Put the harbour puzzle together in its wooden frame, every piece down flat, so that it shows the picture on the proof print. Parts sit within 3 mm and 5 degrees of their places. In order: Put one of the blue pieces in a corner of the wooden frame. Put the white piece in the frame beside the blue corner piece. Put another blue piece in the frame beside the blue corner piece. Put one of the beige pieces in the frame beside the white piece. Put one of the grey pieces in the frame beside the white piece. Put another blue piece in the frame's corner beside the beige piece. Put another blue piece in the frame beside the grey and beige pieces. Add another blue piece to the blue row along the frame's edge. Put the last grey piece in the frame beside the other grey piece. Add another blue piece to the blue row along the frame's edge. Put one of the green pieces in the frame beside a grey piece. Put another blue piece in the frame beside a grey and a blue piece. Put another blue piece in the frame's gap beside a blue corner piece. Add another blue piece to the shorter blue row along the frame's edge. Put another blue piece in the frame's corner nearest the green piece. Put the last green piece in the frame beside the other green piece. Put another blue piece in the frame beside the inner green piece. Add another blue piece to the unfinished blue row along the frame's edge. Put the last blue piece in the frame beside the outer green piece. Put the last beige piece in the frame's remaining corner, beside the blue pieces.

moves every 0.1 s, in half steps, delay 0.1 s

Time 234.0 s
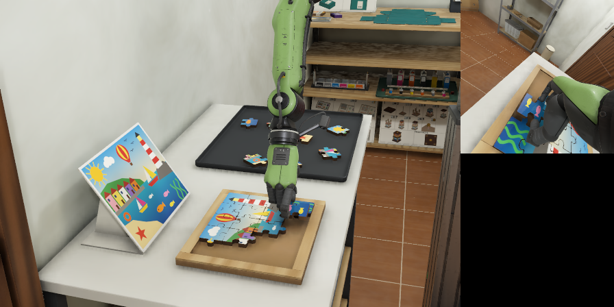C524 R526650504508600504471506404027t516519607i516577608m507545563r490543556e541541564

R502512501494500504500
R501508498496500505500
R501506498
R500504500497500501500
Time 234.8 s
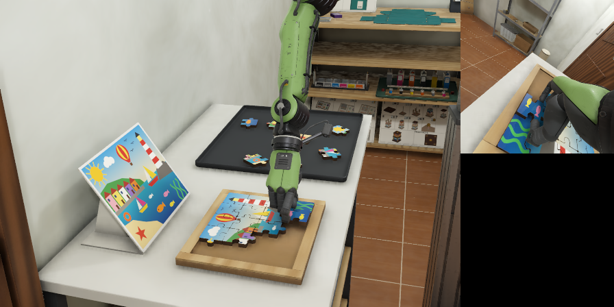C524 R526654504504600498471500404027t516519607i516577608m507545563r490543556e545547569

R500504500497500501500
hold
hold
hold
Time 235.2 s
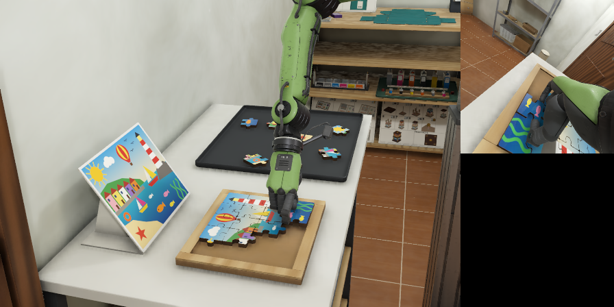C524 R526654504503600497471498404027t516519607i516577608m507545563r490543556e545549570

hold
hold
R501500498
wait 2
Rt500506499i501492498
Rt500502499i500497499
Rt500499500i500501500
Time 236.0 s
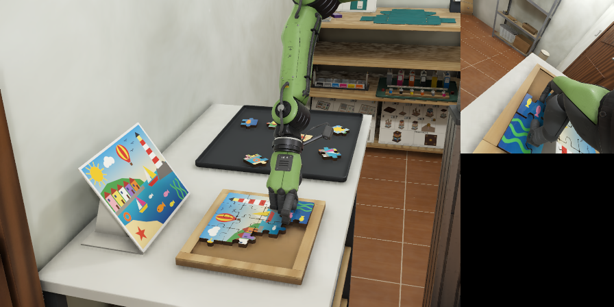C524 R526654504503600497471498404028t516518607i516577608m507545563r490543556e546549570

Rt500498500i500503501
Rt499498501
Rt500498501i500501500m500499503r500499503
Rm500500506r500497506
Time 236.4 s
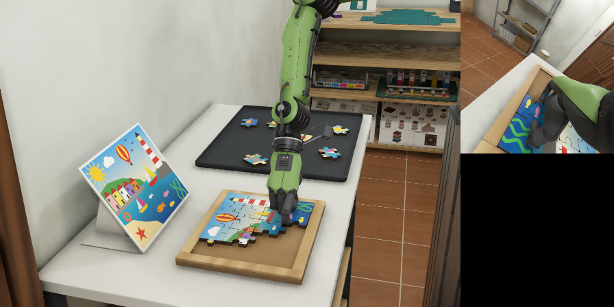C524 R526654504503600497471498404031t516516608i516579609m507544564r490543556e546549570

Rt500499500m500500506r500497507
Rm500500506r500498506
Rm500500505r500500504
Rm500500504r500500503
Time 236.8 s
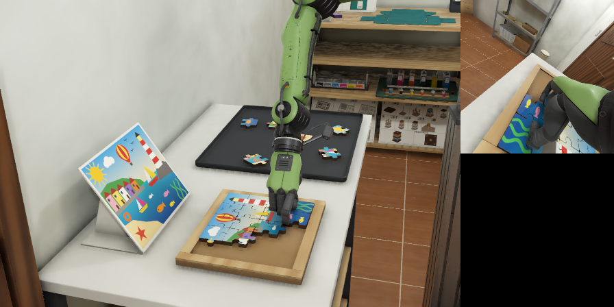C524 R526654504503600497471498404031t516515608i516579608m507544571r490540564e546549570

R500498500
R498488499505500498500
R497478497509500493500m500500501
R487476490506502491500
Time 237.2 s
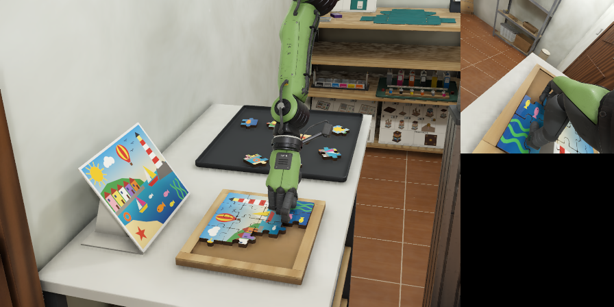C524 R526652504505600501471502404031t516515608i516579608m507544574r490540566e543544567

R475480488
R467488495499506497500
R470496505497508497500
R483500506497506497500
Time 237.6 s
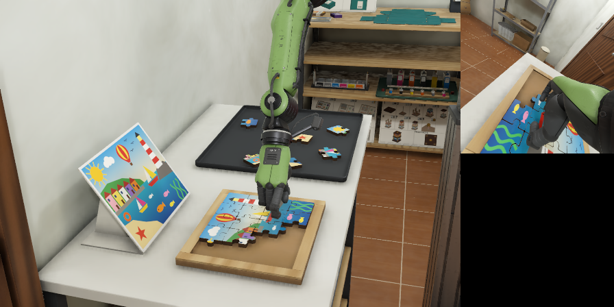C524 R520649502509600500468503405031t516515608i516579608m507544574r490540566e540541563

R495500502
hold
hold
hold
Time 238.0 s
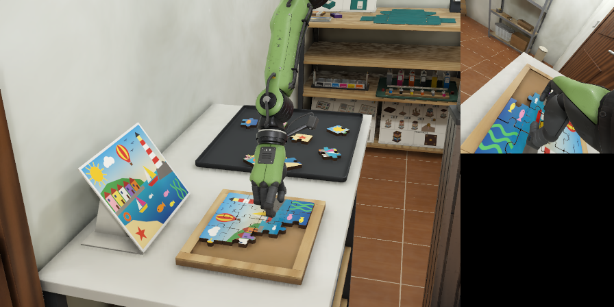C524 R519649503510600499466502406031t516515608i516579608m507544574r490540566e541542564

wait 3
B500500497
B500500487
B500500471
R500502504 B500500457
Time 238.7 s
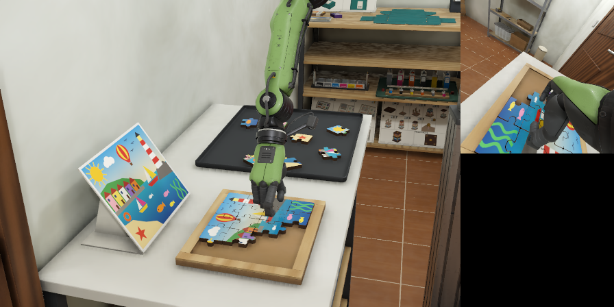C524 R518649506509600499464503407031t516515608i516579608m507544574r490540566e541542569

B500500445
R498500504500502500500 B500500437
B500500431
B500500429
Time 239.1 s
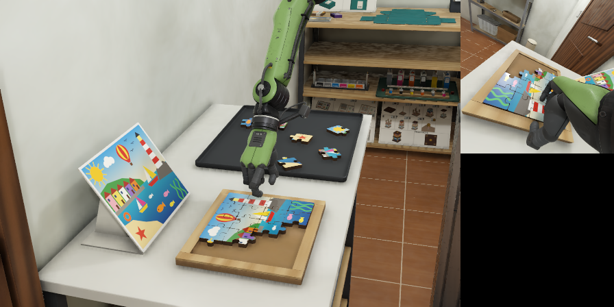C524 R513649533509600497448503415031t516515608i516579608m507544574r490540566e548542591

B500500429
B500500434
B500500441
R501500498 B500500452
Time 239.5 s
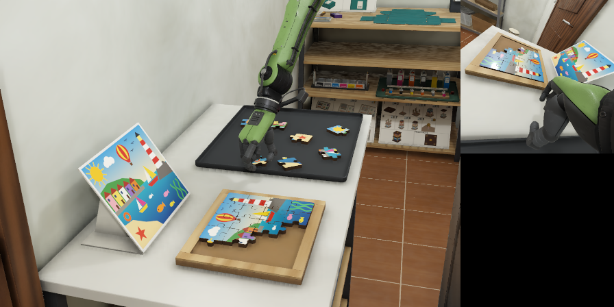C524 R514649564509600495431503428031t516515608i516579608m507544574r490540566e560542613

B500500464
B500500479
R500498496
R500498496502498501500
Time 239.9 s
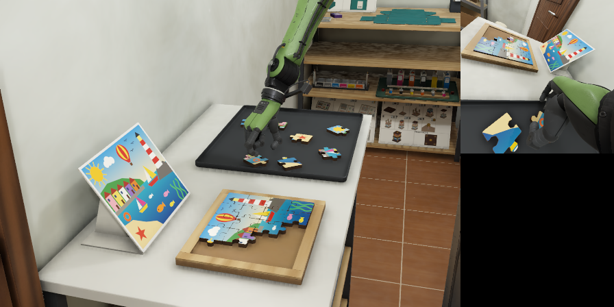C524 R517649578508600494424502435031t516515608i516579608m507544574r490540566e565542620

hold
R500500500500500500500
R502500501
hold
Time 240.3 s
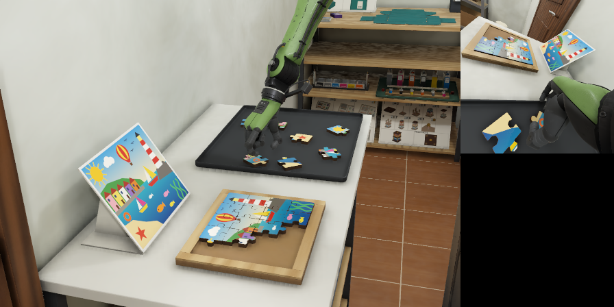C524 R517649577508600495425502434031t516515608i516579608m507544574r490540566e565542620

hold
R487500527502508496500
R476500559505516493500
R471500587506522491500
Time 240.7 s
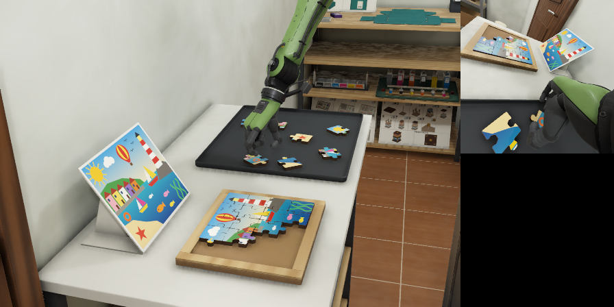C524 R515649581509599496422504437031t516515608i516579608m507544574r490540566e564541620

R470500606506528491500
R475498619506534491500
R484496625505538493500
R488494629506540496500
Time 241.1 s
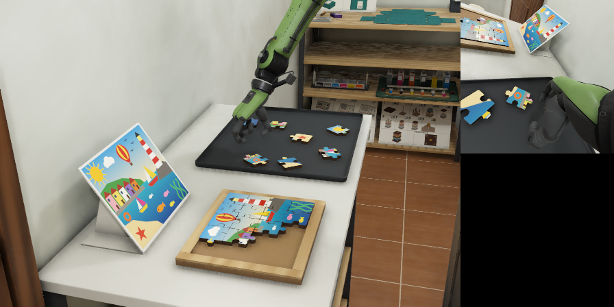C524 R509649605515599497411512457031t516515608i516579608m507544574r490540566e566540621

R492490631507542499500
R495486630506542500500
R498482627507542503500
R500480617507538505500
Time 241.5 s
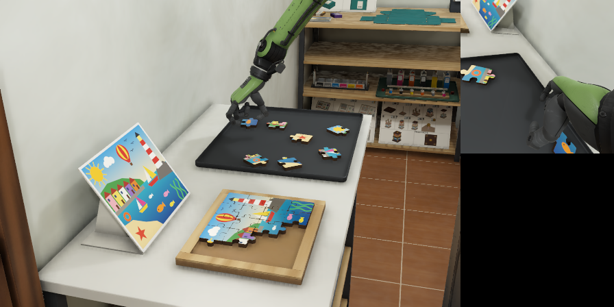C524 R508647631515599496402514484031t516515608i516579608m507544574r490540566e569541623

R505478604506534507500
R505480582504528506500
R504484560505522504500
R502490531503512503500
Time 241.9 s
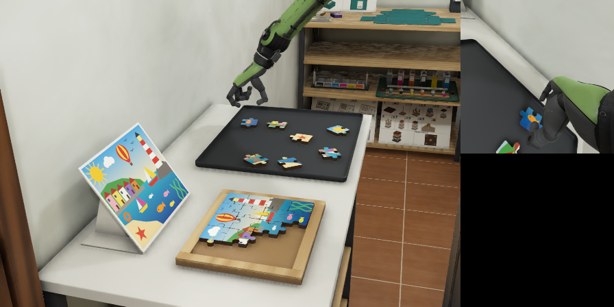C524 R509642655510599496401510512031t516515608i516579608m507544574r490540566e573544625

hold
hold
hold
R501500498
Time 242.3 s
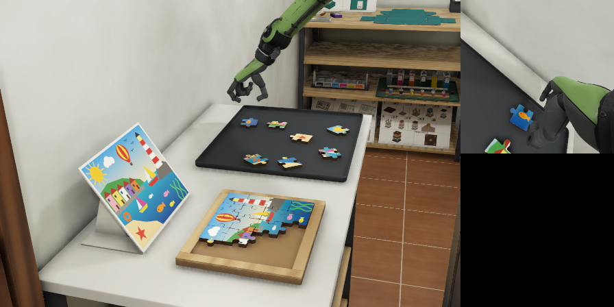C524 R509641658509600496402509515031t516515608i516579608m507544574r490540566e573544625

R500510500e500510500
R500526500500500500500e500526500
R500538500e500538500
R500538500e498538499
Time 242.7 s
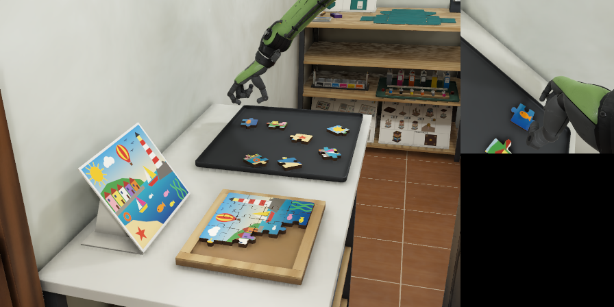C524 R509644658509600497402509515031t516515608i516579608m507544574r490540566e573547625

R500528500e500528500
hold
hold
hold
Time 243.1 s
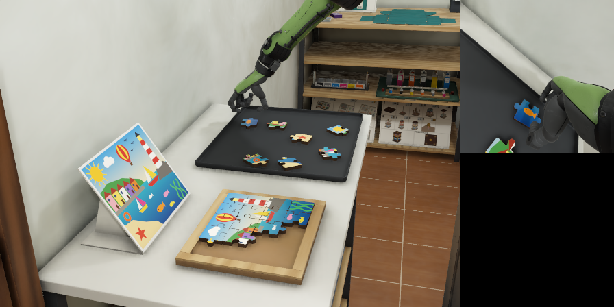C524 R509650658509600497402509515031t516515608i516579608m507544574r490540566e573553625

hold
hold
R500518500502500505500t500498502i499502502
R502534501504500510500
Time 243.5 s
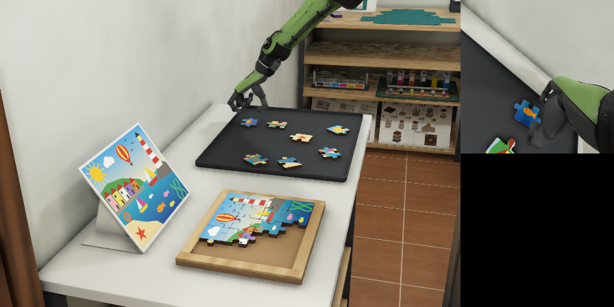C524 R509651658507600497401508515032t516515608i516579609m507544574r490540566e574554625

R504534502504500512500i499501502
R502526501504500510500
R501518498
R501510498501500503500
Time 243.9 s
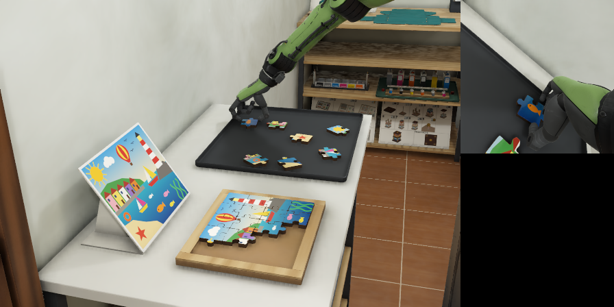C524 R509657658501600500401501515034t516513610i515580611m507544574r490540566e577561625

hold
R500502500
hold
hold
Rt500504497i501496497
